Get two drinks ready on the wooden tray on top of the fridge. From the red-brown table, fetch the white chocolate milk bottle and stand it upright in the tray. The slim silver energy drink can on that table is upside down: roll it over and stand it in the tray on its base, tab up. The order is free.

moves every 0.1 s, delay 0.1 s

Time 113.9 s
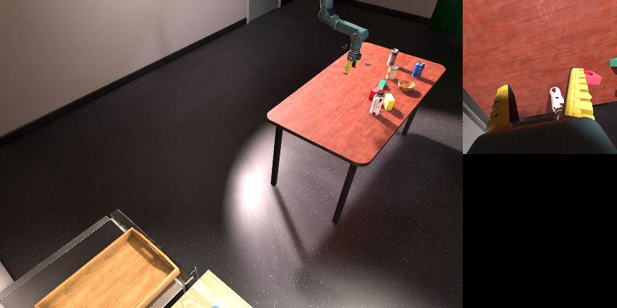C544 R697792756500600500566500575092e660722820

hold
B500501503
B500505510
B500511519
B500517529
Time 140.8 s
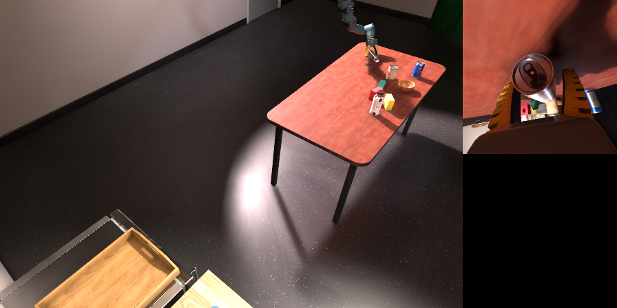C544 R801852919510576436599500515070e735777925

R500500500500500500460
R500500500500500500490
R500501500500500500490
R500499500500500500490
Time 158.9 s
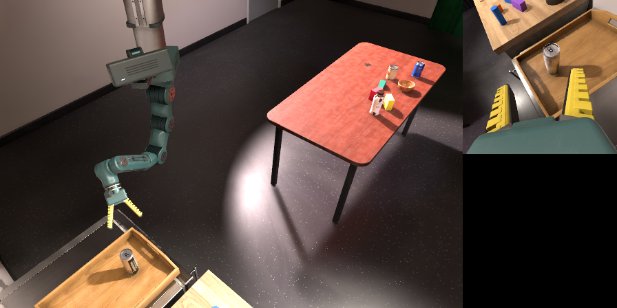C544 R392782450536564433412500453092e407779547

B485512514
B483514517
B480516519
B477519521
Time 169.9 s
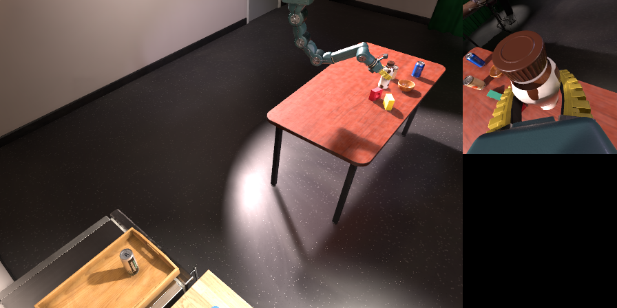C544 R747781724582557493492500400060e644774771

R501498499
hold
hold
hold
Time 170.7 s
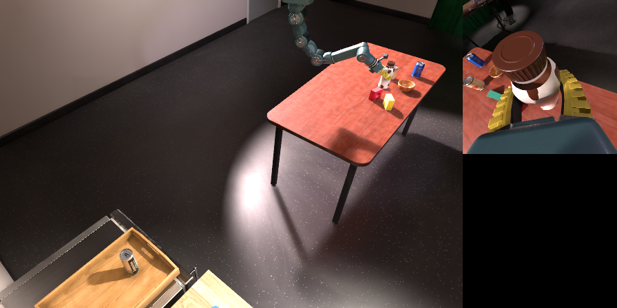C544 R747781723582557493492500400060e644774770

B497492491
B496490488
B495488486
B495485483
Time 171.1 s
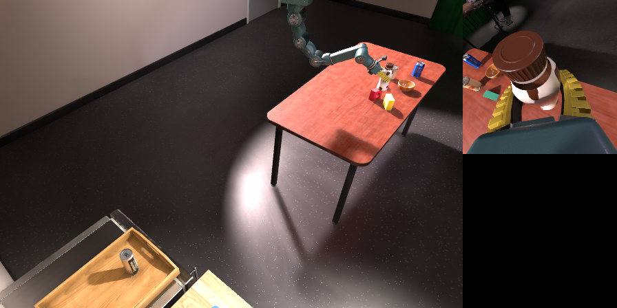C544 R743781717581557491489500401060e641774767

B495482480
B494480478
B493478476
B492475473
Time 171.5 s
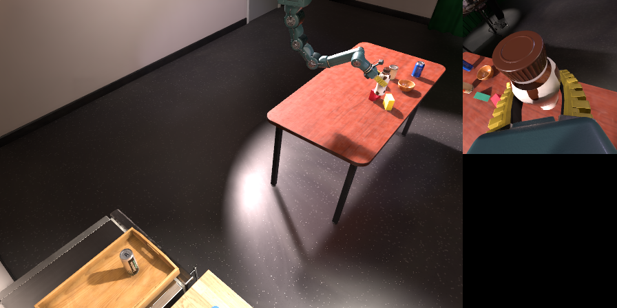C544 R733781702581557486483500401060e634774758

B492471471
B493468469
B493466467
B493463464
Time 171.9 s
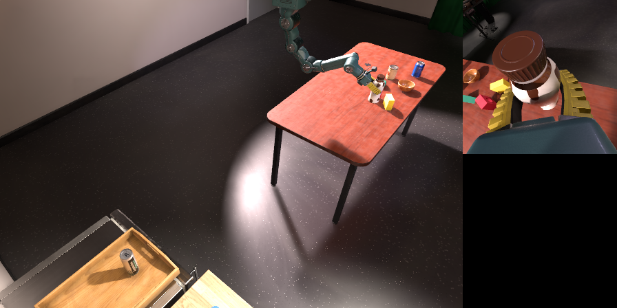C544 R717781681579557479474500403060e624774745

B493459462
B494456461
B495453459
B496450457
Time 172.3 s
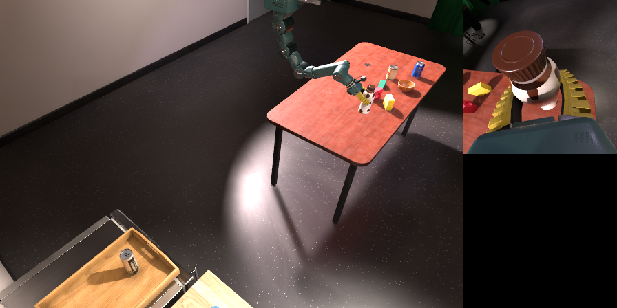C544 R694781653576557470463500407060e608774728

B498447455
B500444454
B502441453
B504439451
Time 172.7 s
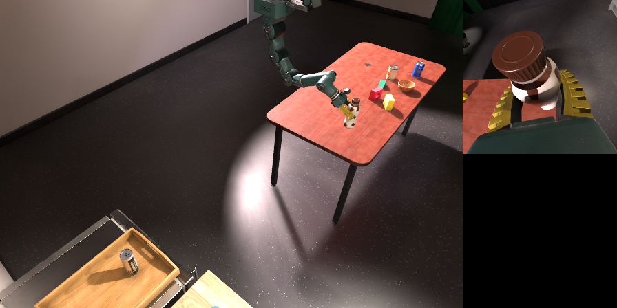C544 R663781620571557460451500413060e588774706

B506437450
B509435449
B513433448
B516432447
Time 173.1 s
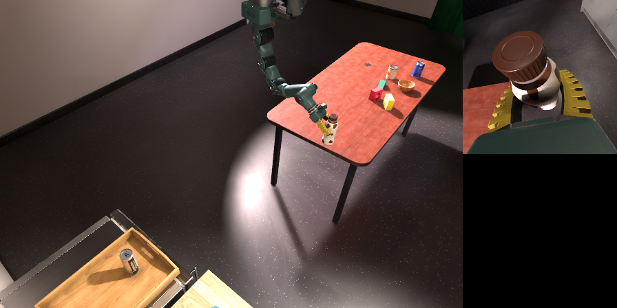C544 R629781589565557450439500420060e564774681

B518431447
B521431446
B525431445
B528432445
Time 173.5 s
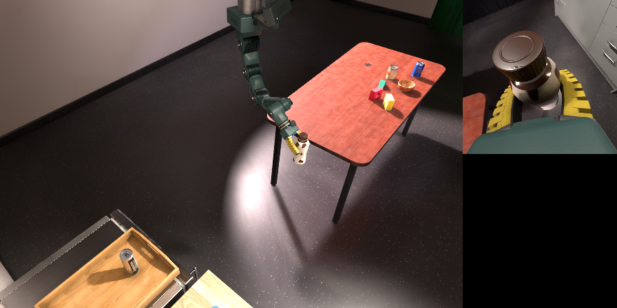C544 R579781549555557439426500433060e536774654

B531433446
B534434445
B537436445
B539438445
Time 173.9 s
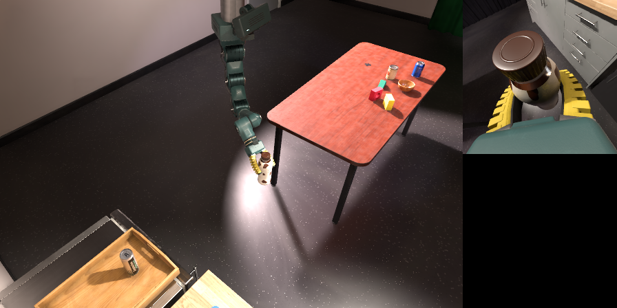C544 R532781516544557431415500447060e507774627

B541440446
B543443446
B544446447
B546449448
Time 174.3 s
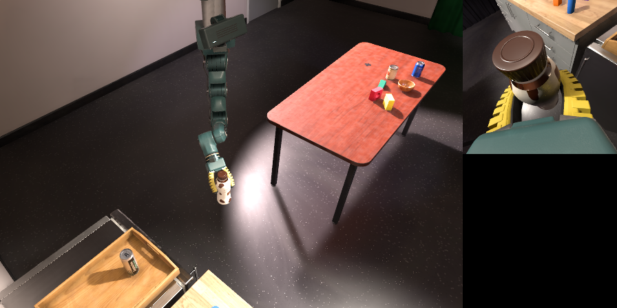C544 R484781489531557424408500462060e479774602

B547453448
B546456449
B546459451
B546463452
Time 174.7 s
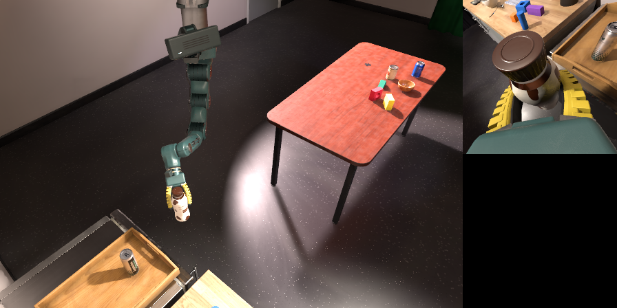C544 R444781469520557421403500475060e452774580

B545466453
B544470454
B543473456
B542476458
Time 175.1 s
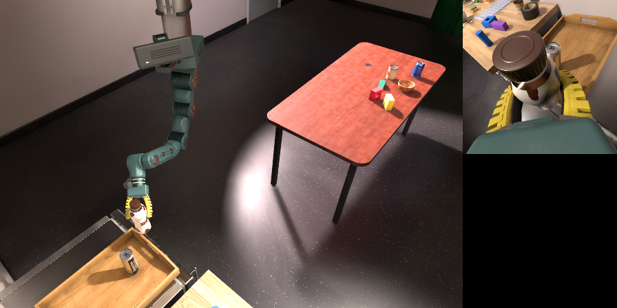C544 R399781453507557418400500492060e429774563

B540479459
B537481461
B535483463
B533486465
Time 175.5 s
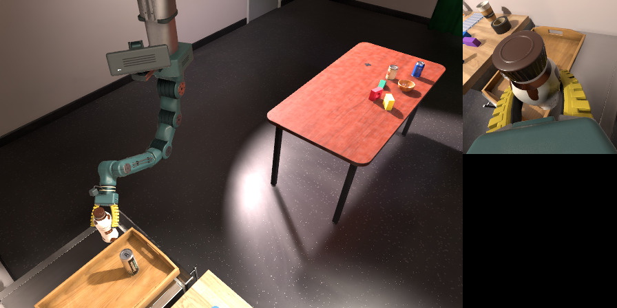C544 R367781444496557418400500505060e410774549

B531488468
B528490470
B526492472
B523493474
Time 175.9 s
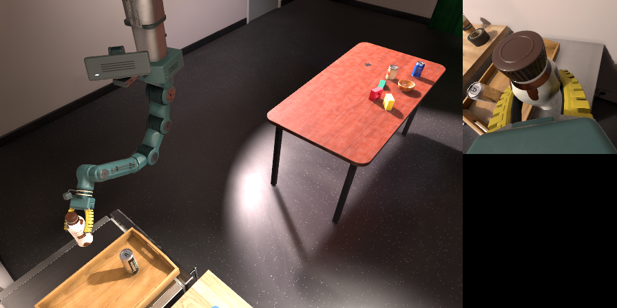C544 R342781440488557419401500515060e396774540

B521493476
B519495479
B516497482
B513497484
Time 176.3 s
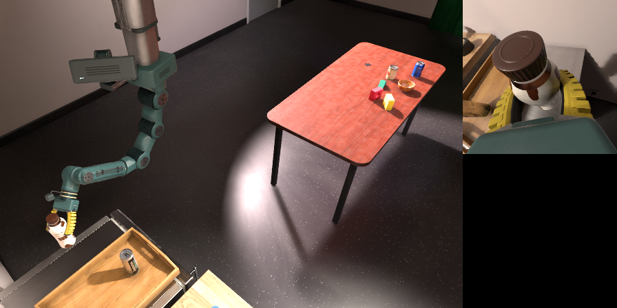C544 R325781439482557420403500522060e387774534

B511497486
B509498489
B507499492
B505499495
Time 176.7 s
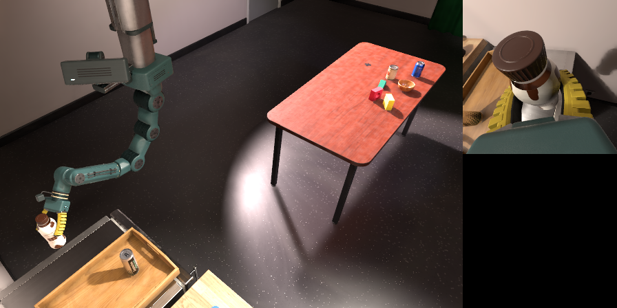C544 R316781438478557421404500527060e382774531

B503499497
hold
hold
hold
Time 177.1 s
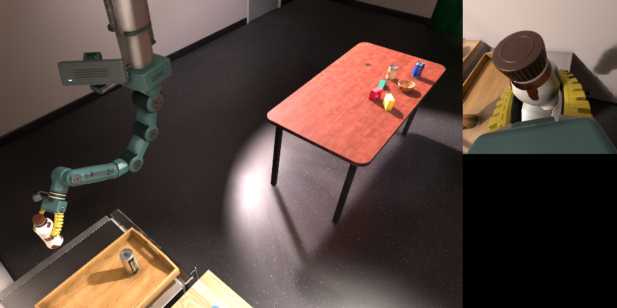C544 R314781438477557421404500528060e380774530

hold
R510500492500497500500
R521501482500494500500
R532502473500492500500
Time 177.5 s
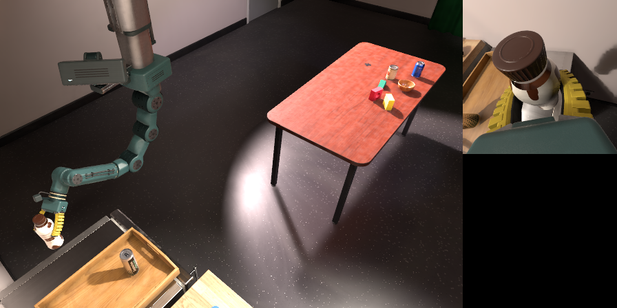C544 R316782437479557421403500526060e381774530

R539503467500489500500
R543503465500488500500
R543502465500488500500
R542502465500488500500
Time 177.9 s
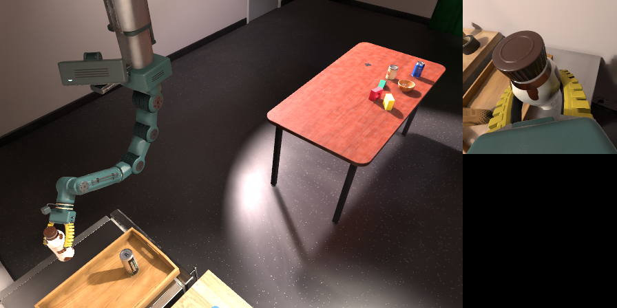C544 R332783423491558419401500511060e384772525

R542503465499489500500
R542504466499489500500
R540508468500489500500
R530518475500491500500
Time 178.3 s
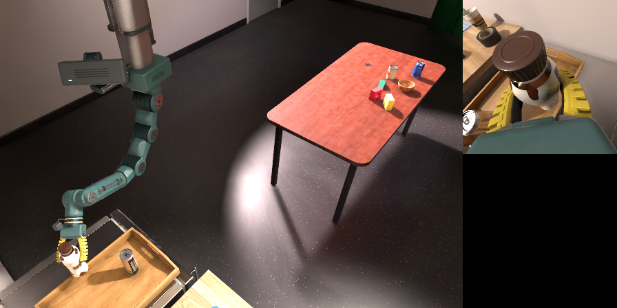C544 R351785407505557418400500493060e388768517

R520530483500494500500
R510537493500497499500
R502535498
R499525501
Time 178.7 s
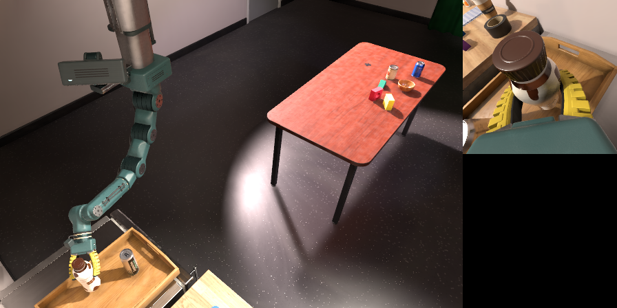C544 R361797399514557419401500483060e389766512

R499513501
R498506500
R498504500
hold
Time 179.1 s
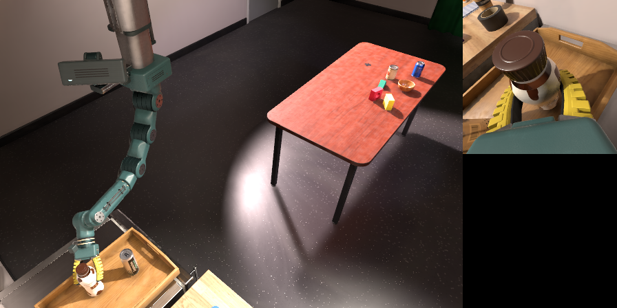C544 R361805399514557419401500483060e389766512

R500504501500500500529
hold
hold
hold
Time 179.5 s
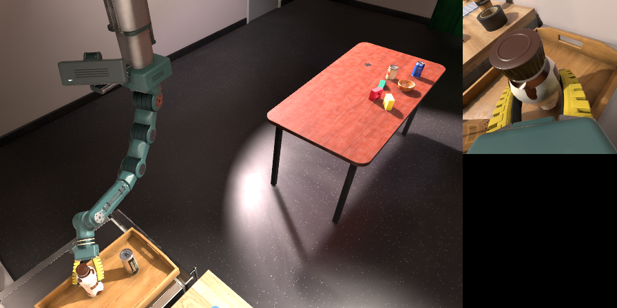C544 R361806399514557419401500483073e389766512

hold
hold
R500499502
R498494509
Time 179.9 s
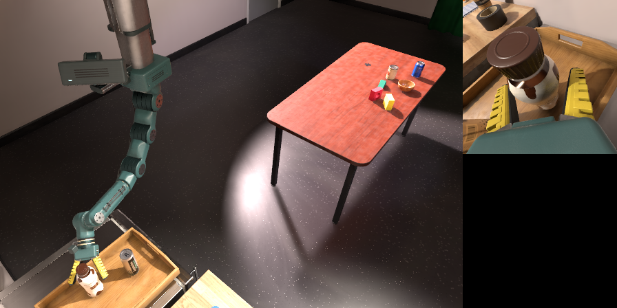C544 R361806399514557419401500483092e389766512

R497488517
R495481526
R495475531
R494469534
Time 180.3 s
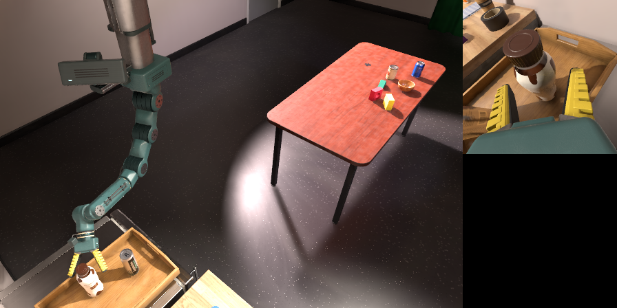C544 R360801406514557419401500483092e390771519

R494465533
R495468528
R496474522
R497482515
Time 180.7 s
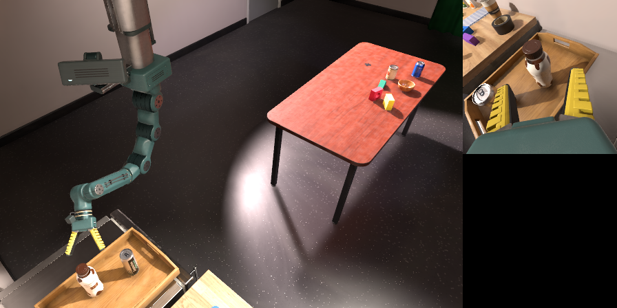C544 R357787421513557419401500484092e390775528

R498489509
R500495504
hold
hold
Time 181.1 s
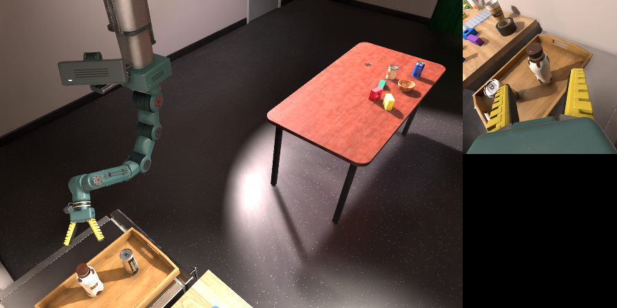C544 R357781425514557419401500483092e390776530

hold
hold
hold
hold
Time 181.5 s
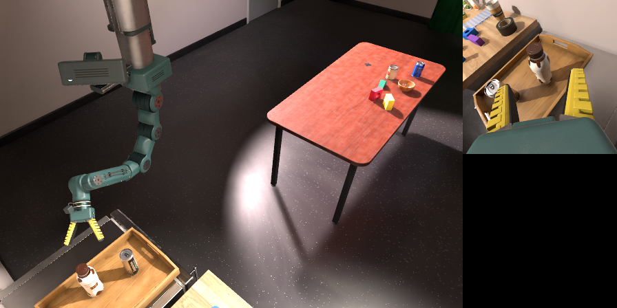C544 R357781425514557419401500483092e390776530

hold
hold
hold
